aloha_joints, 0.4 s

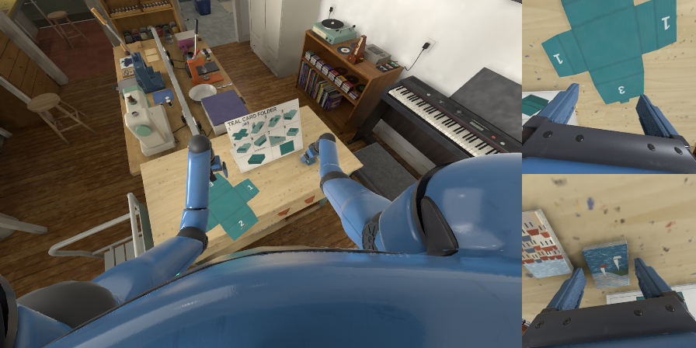R joints 25 34 41 11 -64 -44, 624 -423 22, 26 7 -96, -26 97 0, 80. L joints -13 18 97 0 -115 13, 521 110 177, 0 0 -100, 0 100 0, 94. Torso joints 787. Base. Camera 96 -15 876, 49 -11 -87, -21 -98 0
[-0.235, 0.321, 1.692, 0.000, -2.010, 0.235, 1.00, 0.431, 0.601, 0.718, 0.197, -1.111, -0.764, 0.85, 0.787, 0.000, 0.000, 0.000]

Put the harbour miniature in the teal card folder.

[-0.236, 0.322, 1.690, 0.000, -2.009, 0.235, 1.00, 0.431, 0.607, 0.692, 0.198, -1.091, -0.768, 0.55, 0.787, 0.000, 0.000, 0.000]
